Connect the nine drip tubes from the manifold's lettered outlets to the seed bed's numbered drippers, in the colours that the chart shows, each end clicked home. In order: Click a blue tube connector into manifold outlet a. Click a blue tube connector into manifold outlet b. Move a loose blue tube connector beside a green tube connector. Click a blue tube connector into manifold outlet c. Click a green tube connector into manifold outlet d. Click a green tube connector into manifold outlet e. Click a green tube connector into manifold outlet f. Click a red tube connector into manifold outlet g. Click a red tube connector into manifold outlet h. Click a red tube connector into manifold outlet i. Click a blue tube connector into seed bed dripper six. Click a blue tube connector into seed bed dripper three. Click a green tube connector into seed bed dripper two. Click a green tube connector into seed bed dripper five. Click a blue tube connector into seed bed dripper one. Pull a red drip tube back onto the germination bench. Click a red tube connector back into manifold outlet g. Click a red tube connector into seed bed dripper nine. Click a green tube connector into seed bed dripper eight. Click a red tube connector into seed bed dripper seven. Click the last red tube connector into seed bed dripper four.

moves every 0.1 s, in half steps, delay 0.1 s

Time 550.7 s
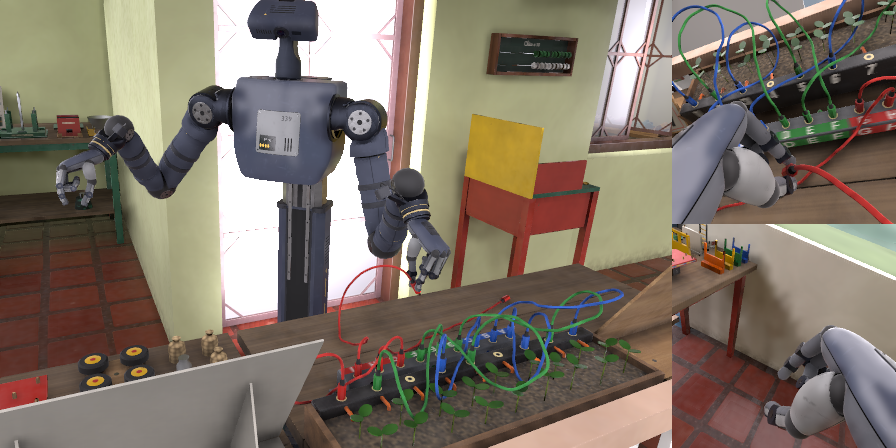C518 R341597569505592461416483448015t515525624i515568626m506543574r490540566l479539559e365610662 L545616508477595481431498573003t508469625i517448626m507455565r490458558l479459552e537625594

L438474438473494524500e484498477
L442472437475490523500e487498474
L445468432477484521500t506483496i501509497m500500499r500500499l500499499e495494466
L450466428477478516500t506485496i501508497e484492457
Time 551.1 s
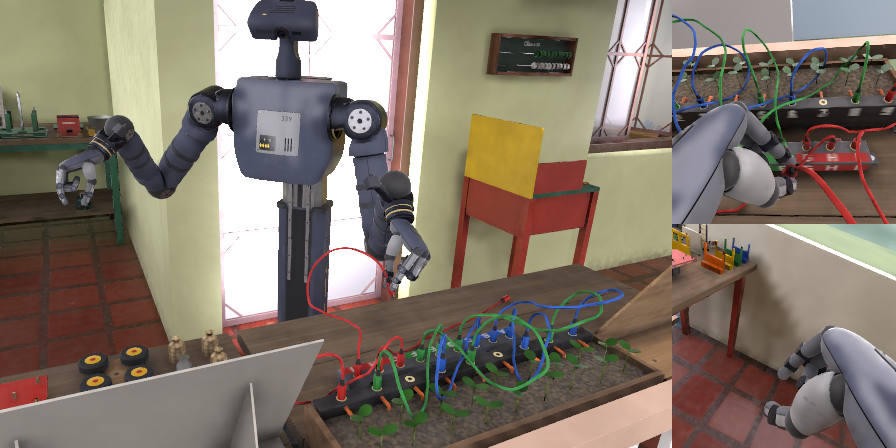C518 R341597570505592461416483448015t515525624i515568626m506543574r490540566l479539559e365610662 L530610493462584462428499570003t508469625i517448626m507455565r490458558l479459552e535625588

L461466423483472513500t506487497e467488445
L472468418486468510500e475478430
L492476413489466505500m500500501r500500501l500501501e477474429
L514486412493466504500t506484496e469472432
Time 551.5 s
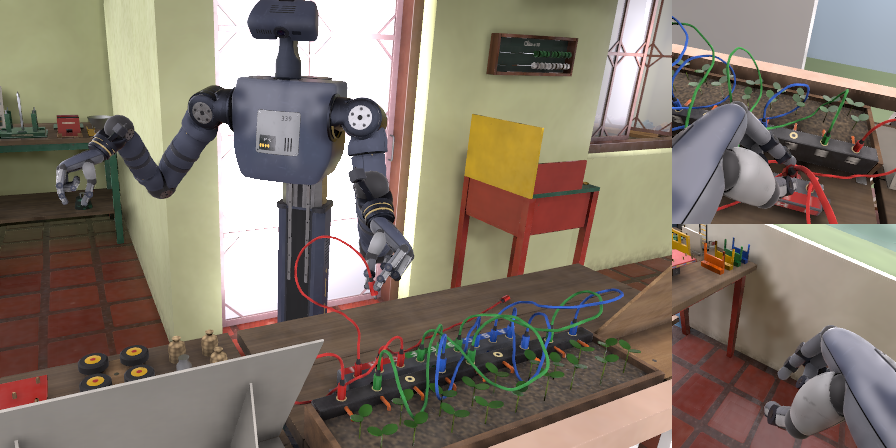C518 R341597570505592461416483448015t515525624i515568626m506543574r490540566l479539559e365610662 L521602475464574443416500554003t508470625i517448626m507455564r490458557l478458552e530621575

L528508420497464503500t506483496i501509497m500500499r500499500l501500500e469474446
L542532431498464501500t506481495i501510496r500499499e490478461
L545556445498464501500t506480495i501512496l500499499e508484475
L545572457498464501500t507478494i501513495e502490485
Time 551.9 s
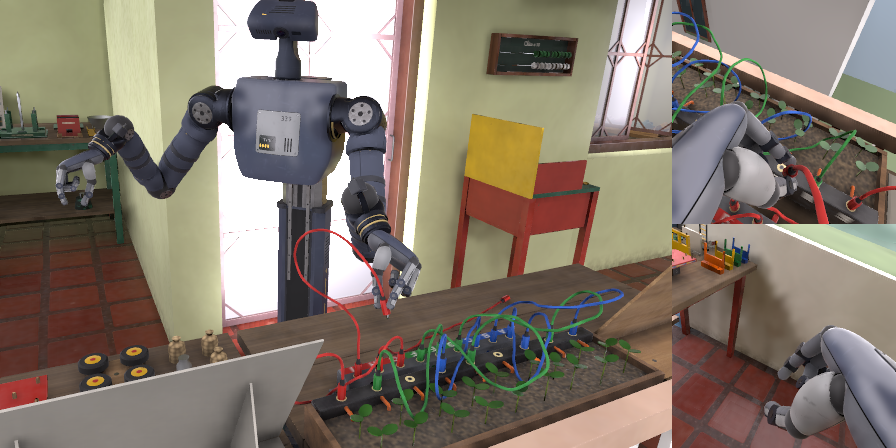C518 R341597569505592461416483448015t515525624i515568626m506543574r490540566l479539559e365610662 L527603457479571433405500530003t508470625i517448626m507455564r490457557l479459552e525615563

L534576472500464500500r499500499e487494489
L518570483500464500500i503515495e490490484
L508554490500466500500t507480494i503518494e491486482
L505538495500472500500t507483495i503516495m500500499e485488481
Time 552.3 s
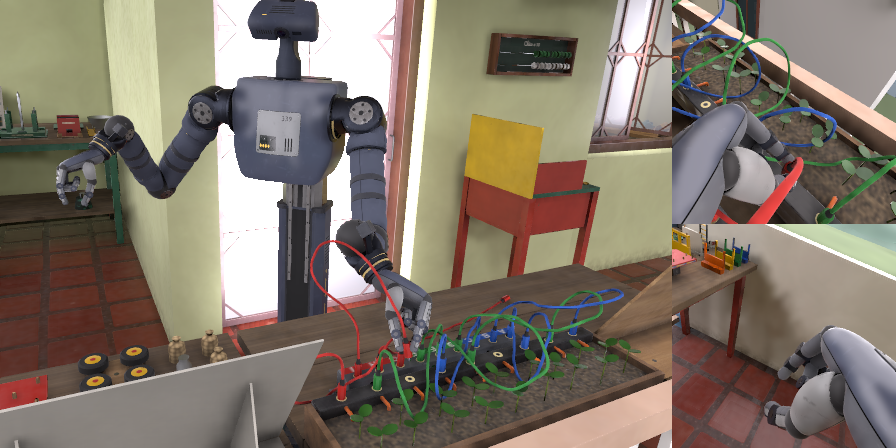C518 R341597569505592461416483448015t515525624i515568626m506543574r490540566l479539559e365610662 L535619450498571429400500503002t509467625i516445627m507455563r490457556l478458551e524613559

L501522498500482500500t506487497i501512496
Lt506489497i502511497m500500501
Lr500500501l501501501
Lt505488497m500500502
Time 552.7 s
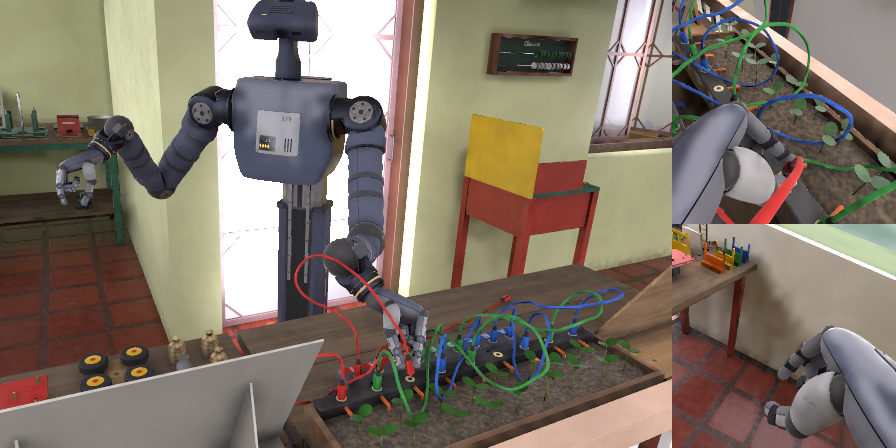C518 R341597569505592461416483448015t515525624i515568626m506543574r490540566l479539559e365610662 L536624449508570430401500489002t510467625i517445627m507455563r489457556l478458551e522611556

Lr500501501
hold
L500502500
L502502499
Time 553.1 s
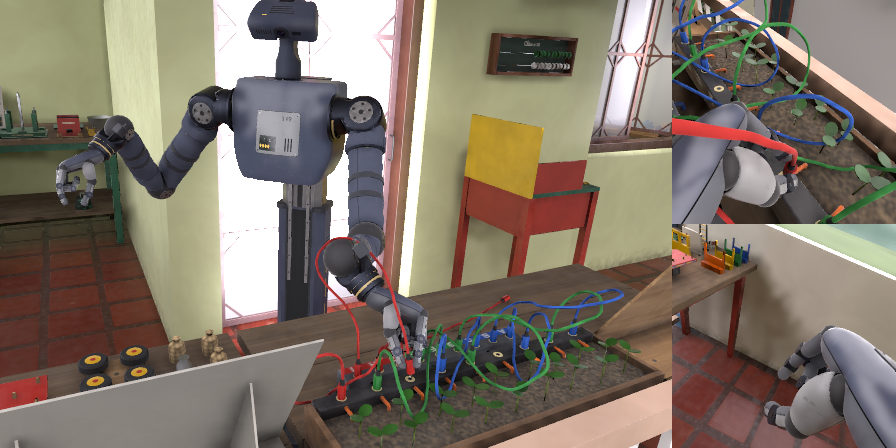C518 R341597569505592461416483448015t515525624i515568626m506543574r490540566l479539559e365610662 L536624449508571430401500489002t510467625i517445627m507455565r490458557l478459552e522611556

hold
hold
hold
hold
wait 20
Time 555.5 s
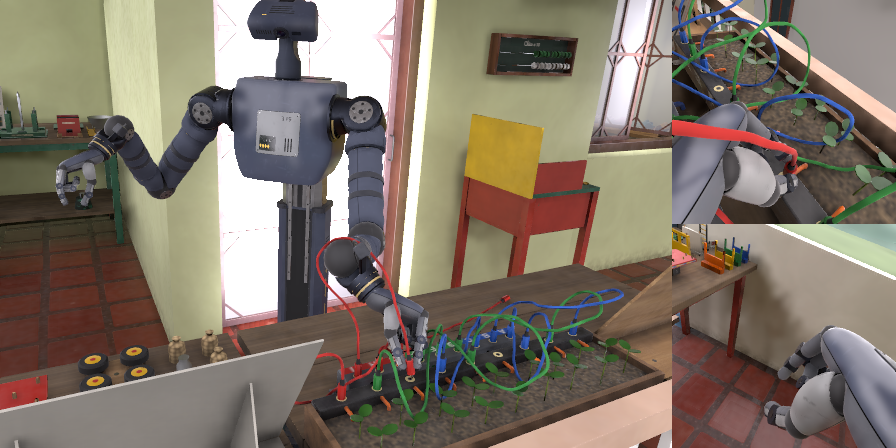C518 R341597569505592461416483448015t515525624i515568626m506543574r490540566l479539559e365610662 L536624449508571430401500489002t510467625i517445627m507455565r490458558l478459552e522611556

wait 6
Lt503488497
hold
hold
hold
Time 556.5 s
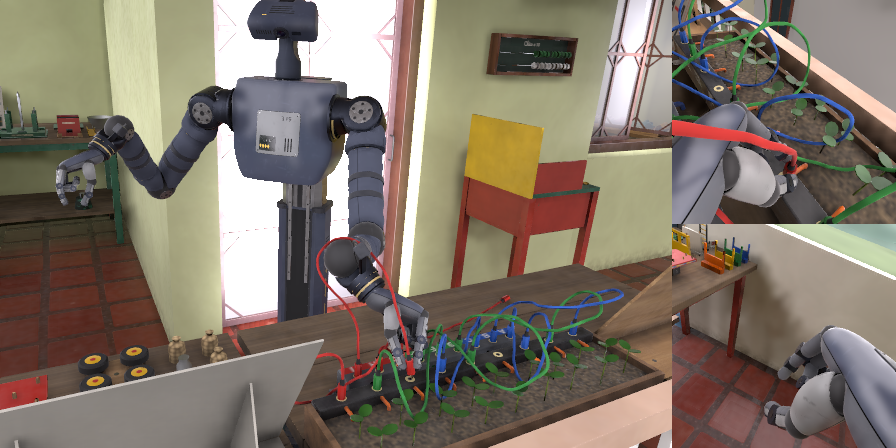C518 R341597569505592461416483448015t515525624i515568626m506543574r490540566l479539559e365610662 L536624449508571430401500489002t510467625i517445627m507455565r490458558l478459552e522611556

hold
hold
hold
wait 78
L499490502507504494500
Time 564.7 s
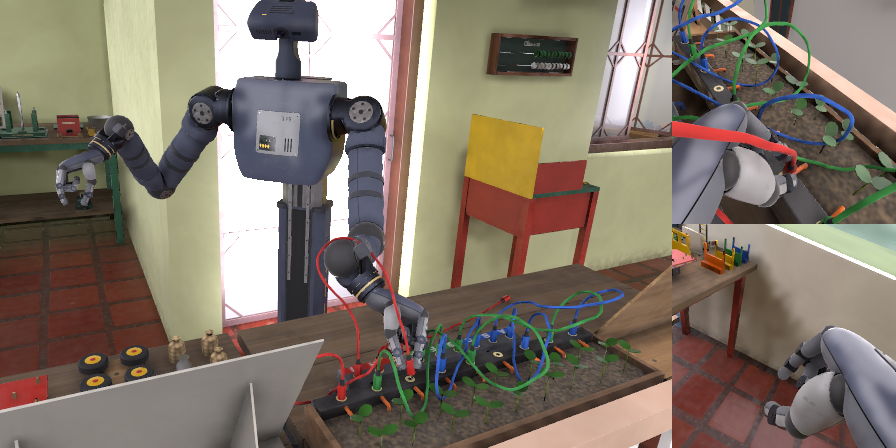C518 R341597569505592461416483448015t515525624i515568626m506543574r490540566l479539559e365610662 L536624449508571430401500489002t510467625i517445627m507455565r490458558l478459552e522611556

L497476505514510490500
L493462506519514487500
L488450509525518483500
L480438518526518483500
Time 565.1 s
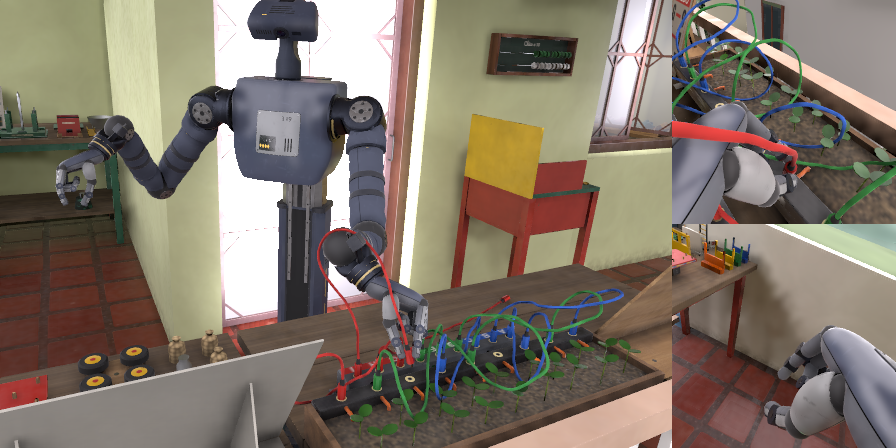C518 R341597569505592461416483448015t515525624i515568626m506543574r490540566l479539559e365610662 L535618450509578438400509498002t510467625i517445627m507455565r490458558l478459552e523610555

L471430524526518483500
L464434534526518483500t504487497i501512496
L460442544525518483500t504486496i501513496
L459458554525518483500t504484495i501515495m500500499r500499499l500499499
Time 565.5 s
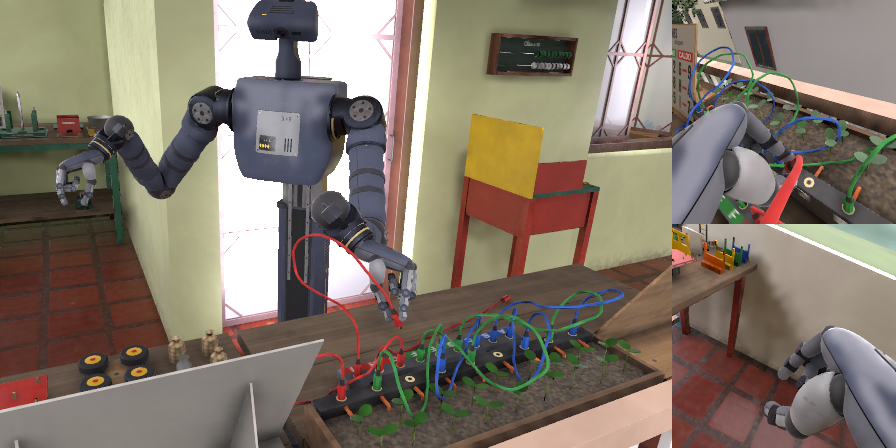C518 R341597569505592461416483448015t515525624i515568626m506543574r490540566l479539559e365610662 L528604457512587453403521515002t510467625i517445627m507455565r490458558l478459552e523607551

L463472564526518483500t505483495i502516494e486508510
L475490571526516483500i502518494e492518523
L485504576526516483500t506481494i503519493m500500499r500500499e508524529
L500516577526518483500e509532541
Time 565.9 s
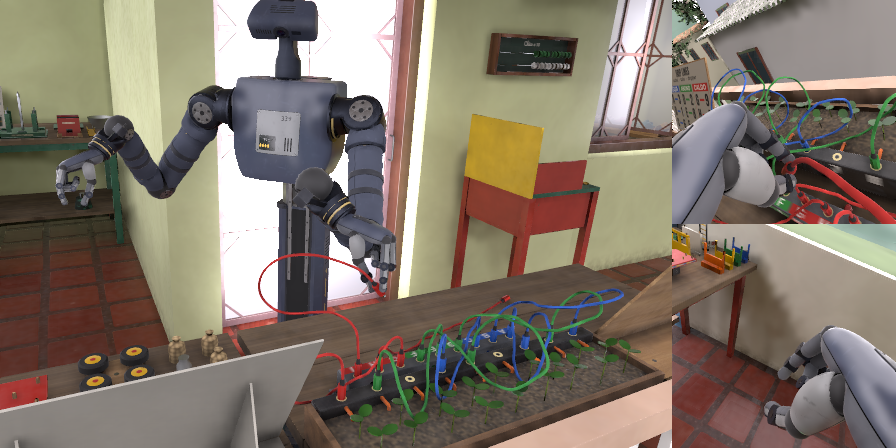C518 R341597569505592461416483448015t515525624i515568626m506543574r490540566l479539559e365610662 L522600472519593468410529532002t509467625i516445627m507455564r490457557l478458551e521608553

L514524575526518483500i502518493e511536549
L525528572526518483500i496514495e512536555
L534530567526518481500e519534555
L541530562526516481500t511483495i500517493e517530557
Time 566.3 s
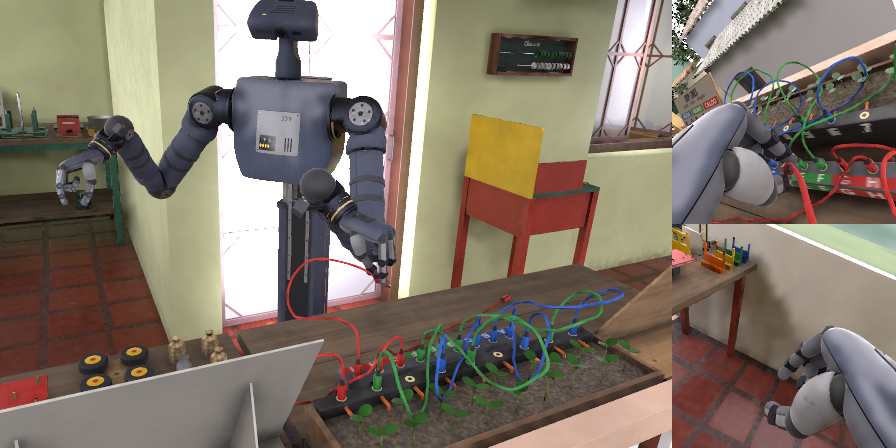C518 R341597569505592461416483448015t515525624i515568626m506543574r490540566l479539559e365610662 L526605489528595483420533551000t505465623i518446627m507455563r490457556l478458551e524616563

L548530558526516483500e524526558
L554528554526518483500e522524560
L556526549526518483500e526520559
L560526546525516483500e524516558
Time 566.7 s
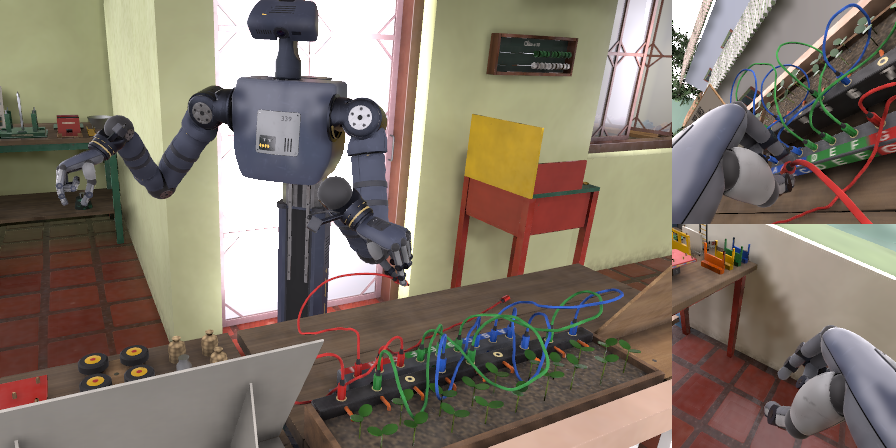C518 R341597569505592461416483448015t515525624i515568626m506543574r490540566l479539559e365610662 L537611502539592497433531567001t508466624i516445627m507455563r490457556l478458551e529622576

L563526543524516481500e528514559
L565524541526518481500e524512558
L568520538526518483500e531506554
L569518535526518483500
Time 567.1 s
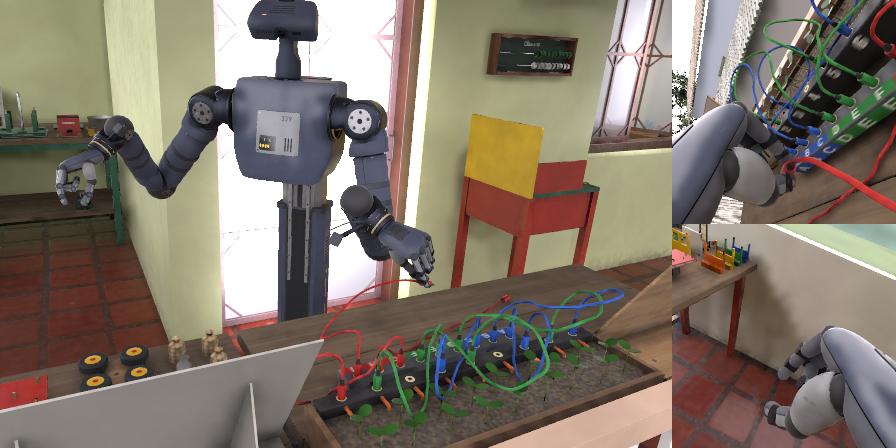C518 R341597569505592461416483448015t515525624i515568626m506543574r490540566l479539559e365610662 L552616512552585508447525581001t509466624i516444627m507455563r490457556l478458551e534625589

L571516533524518481500
L566514530525518483500
L559510526525516483500t506484495i503517494
L544506517521514484500t504488497i502513496
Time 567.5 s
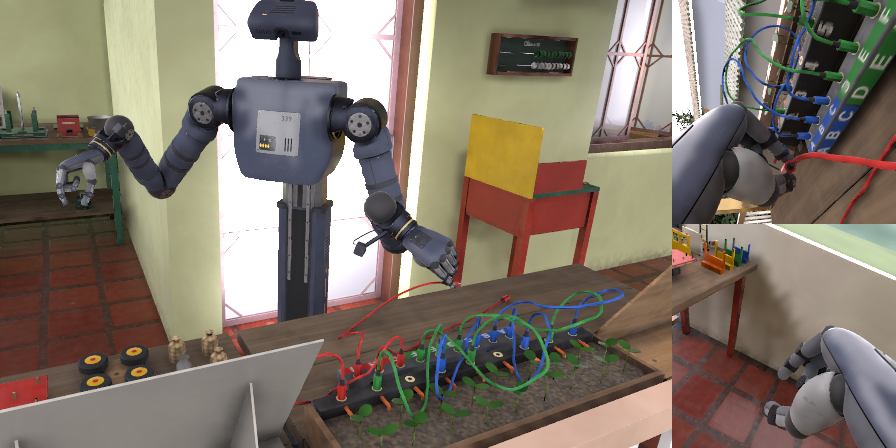C518 R341597569505592461416483448015t515525624i515568626m506543574r490540566l479539559e365610662 L567619519564575516461514591001t509466624i516444627m507455563r490457556l478458551e546623600

L528504511516512490500t505490498i502512497
L514502507509506494500m500500501r500500501
Lt505488497l501501501
L500498500500500500500t504487497m500500502
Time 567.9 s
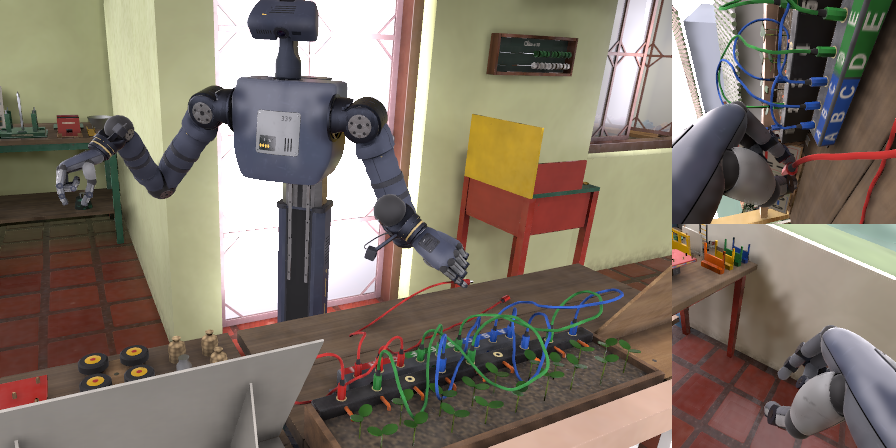C518 R341597569505592461416483448015t515525624i515568626m506543574r490540566l479539559e365610662 L573620522571568518468508595003t510468625i517446626m507455563r490457557l478458551e553621605

hold
hold
hold
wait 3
L512502505
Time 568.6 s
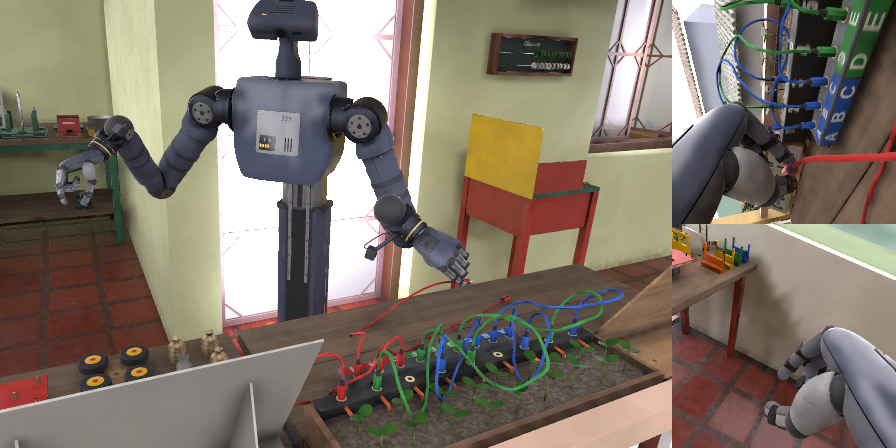C518 R341597569505592461416483448015t515525624i515568626m506543574r490540566l479539559e365610662 L573619522571568518468508595003t509469625i517446626m507455565r490457557l478459552e553621605

L526504512
L541512520
L554520523
L562534525
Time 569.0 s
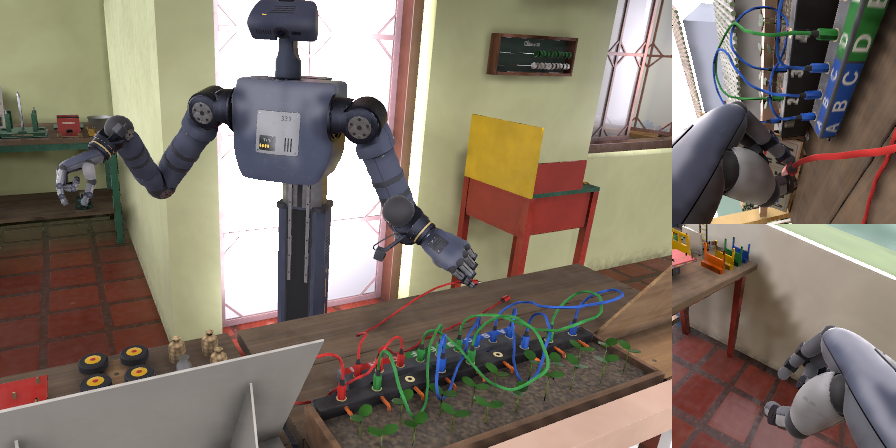C518 R341597569505592461416483448015t515525624i515568626m506543574r490540566l479539559e365610662 L580621525571568518468508595003t509469625i517446626m507455565r490457557l478459552e555620609

L564546524
L562554523
L555560521t504485496r500500501
L544560517t504484495i501511496m500500499r500501500e507488535
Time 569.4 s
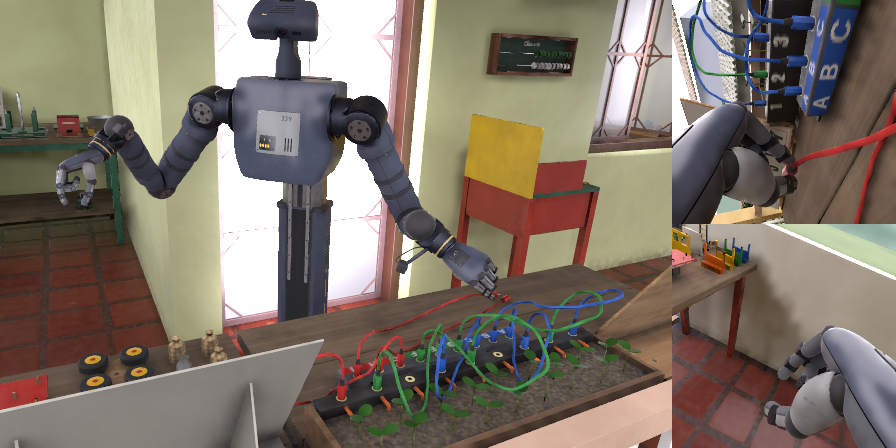C518 R341597569505592461416483448015t515525624i515568626m506543574r490540566l479539559e365610662 L594632530571568518468508594003t509469625i517446626m507455565r490457557l478459552e558617620

L532556512t505482495i502512496r500500499l500499499
L522548506t505485496m500500498
L512540505t505487497i501509497m500500499
L505530503m500500501l500500501
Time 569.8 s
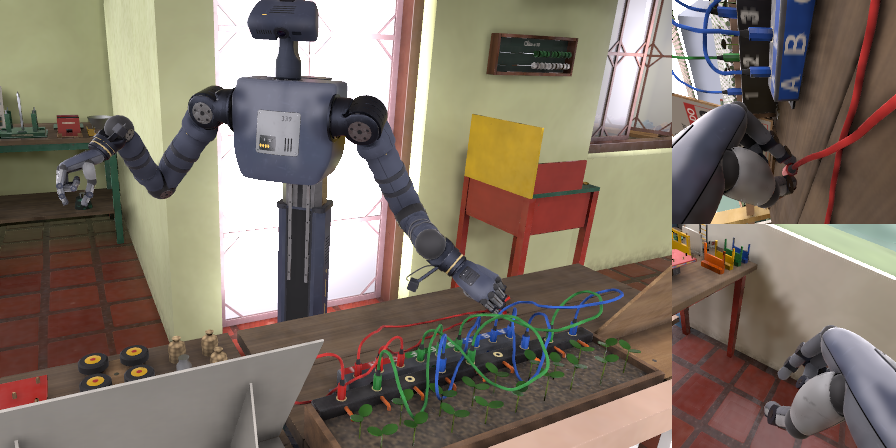C518 R341597569505592461416483448015t515525624i515568626m506543574r490540566l479539559e365610662 L600644532571569518468508594002t509469625i518447626m507455564r490458557l478458551e559616626

L502520501t504490498i500506498m500500501r500500501
L500510500t501496500i501502500r500500501l501500500
Lt500500499i501499501m500500499r500500499l500500499
Lt500501500i501497501r500500499
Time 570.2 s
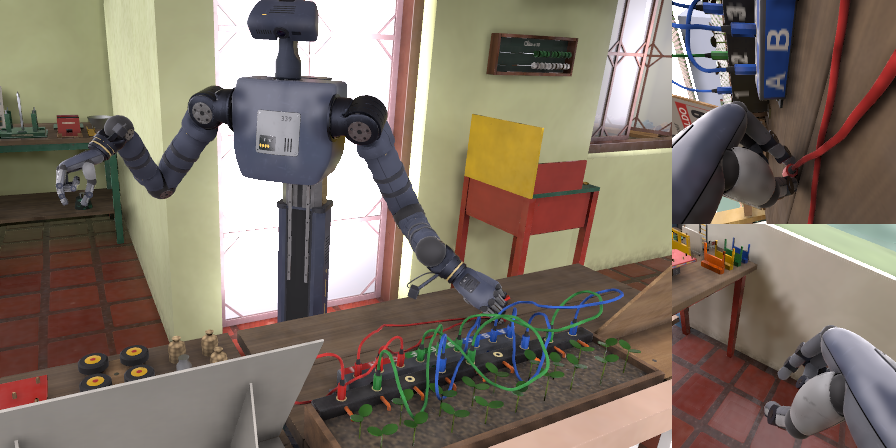C518 R341597570505592461416483448015t515525624i515568626m506543574r490540566l479539559e365610662 L601647532571568518468508595004t509470625i518447626m507455564r490458557l478458552e558616627

Lt500502499i500496500
Lt500503500i500495501
Lt504509499i499484499m500501505r500500503l501501504
L500504500t505507500i497482498m500500506r500501504l501501503
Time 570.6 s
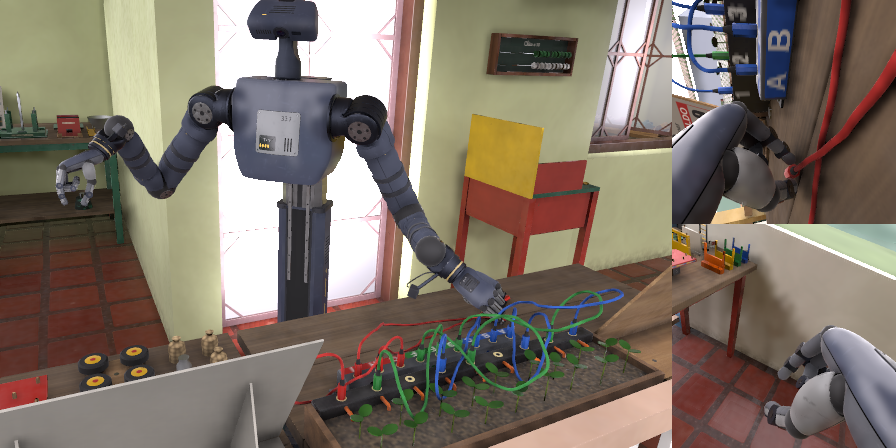C518 R341597570505592461416483448015t515525624i515568626m506543574r490540566l479539559e365610662 L601647532571568518468508595009t508473625i518444626m507455564r490458556l478458551e557616627

Lt505502500i497483497m500500506r500503505l501502505
Lt503497500i498492498m499500506r500503504l500500503
Lt504495500i500502501r500502503l500500503
Lt504495500i500505502r500500502l500500502
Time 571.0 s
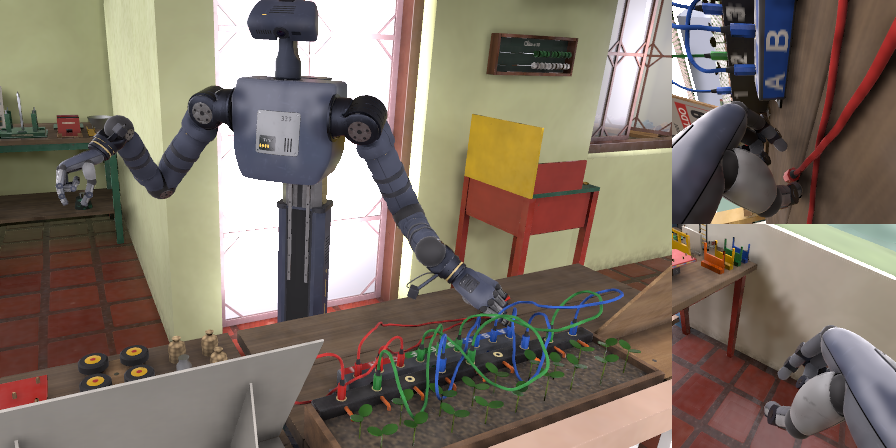C518 R341597570505592461416483448015t515525624i515568626m506543574r490540566l479539559e365610662 L600647532571568518468508595021t512477625i515426624m506456572r490461562l478460556e557616627

Lt505495500i500506501m500500501r500500502
Lm500500501l500500501
Lr500499502l501500501
Lt505497499
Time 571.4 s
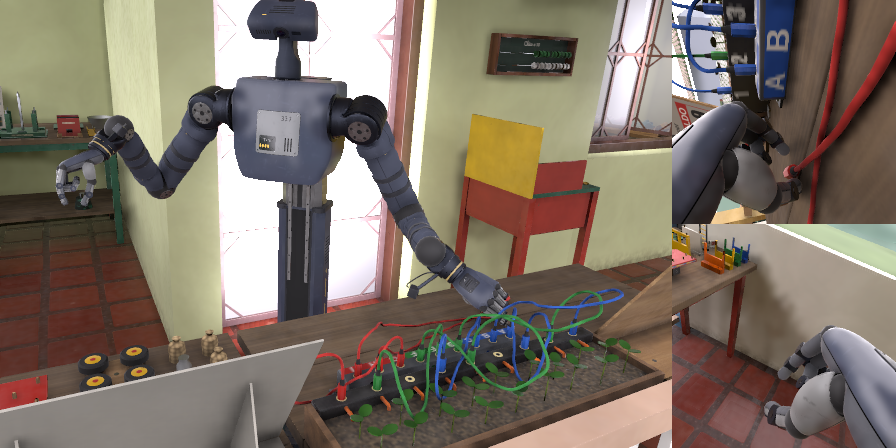C518 R341597570505592461416483448015t515525624i515568626m506543574r490540566l479539559e365610662 L600647532571568518468508595015t513474625i515432625m506456574r490461565l478460558e558616627

Lt506497499
Ll500501501
Lt506499500
hold
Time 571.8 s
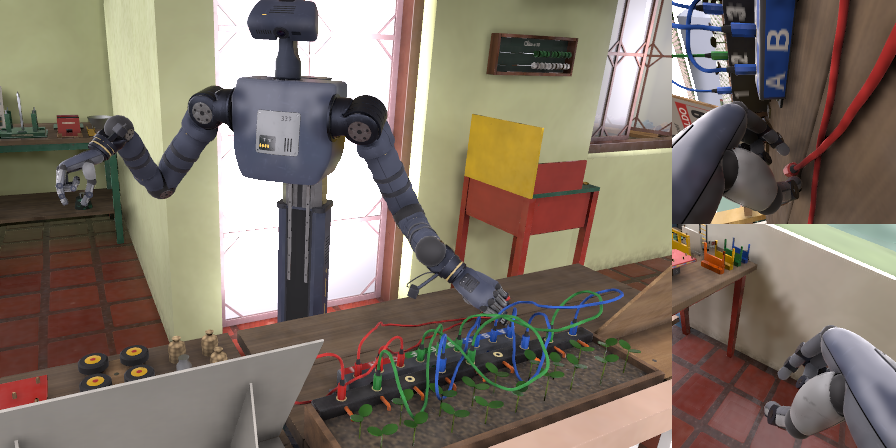C518 R341597570505592461416483448015t515525624i515568626m506543574r490540566l479539559e365610662 L601647533571568518468508595014t514473624i515432625m506456574r490460566l479461559e558616627

hold
L501502502500514500500
L500502506500526500500t506500500
L500502508500530500500
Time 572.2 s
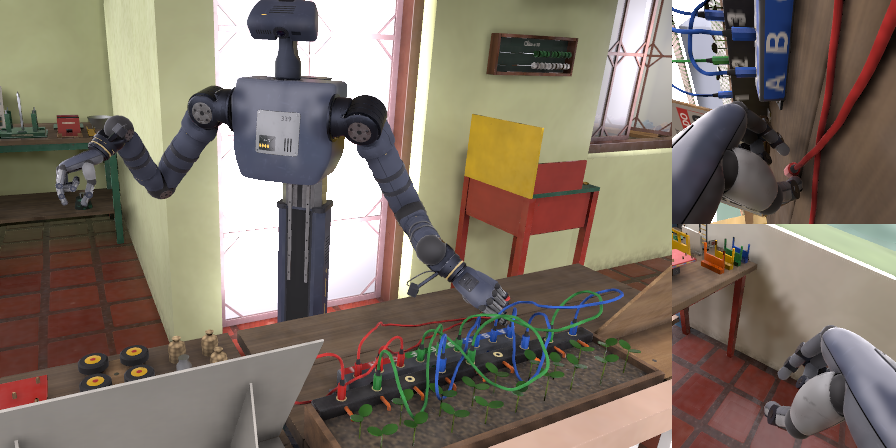C518 R341597569505592461416483448015t515525624i515568626m506543574r490540566l479539559e365610662 L600647533572568513475507597014t515473624i515432625m506456574r490460566l479461560e559615628

L501502510500530500500
L503502510501530502500t503502501
L502502508501530502500
L502502506498520501500t502504501
